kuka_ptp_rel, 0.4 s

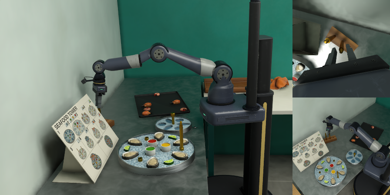R joints 4 73 21 3 78 -23, 763 -42 153, 14 5 -99, 30 -95 0, 32. Torso joints 543. Base. Camera 588 1719 761, -6 -95 -32, -99 8 -7

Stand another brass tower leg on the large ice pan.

PTP_REL {A1 0.00, A2 2.13, A3 2.27, A4 0.07, A5 -4.39, A6 -0.28}
